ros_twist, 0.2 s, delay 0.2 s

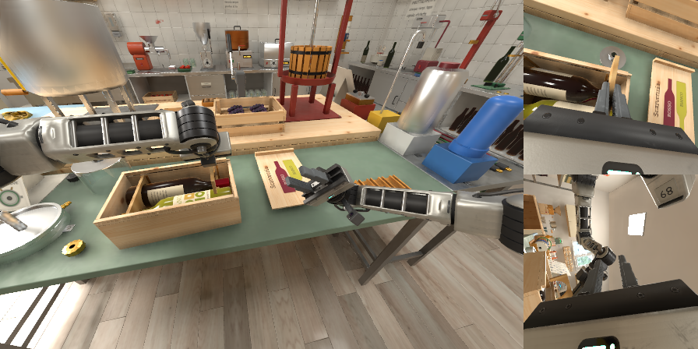R 400 -69 225, -31 77 55, -11 -61 79, 28. L 548 155 178, 68 19 -71, 27 -96 0, 8. Base. Camera 126 1 454, 78 1 -63, 1 -100 0

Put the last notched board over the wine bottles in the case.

right_twist: {linear: {x: 0.000, y: 0.000, z: 0.000}, angular: {x: 0.00, y: 0.00, z: 0.00}}
right_gripper: {position: 0.028}
left_twist: {linear: {x: -0.004, y: 0.000, z: -0.043}, angular: {x: 0.00, y: 0.00, z: 0.00}}
left_gripper: {position: 0.000}
cmd_vel: {linear: {x: 0.000, y: 0.000}, angular: {z: 0.00}}
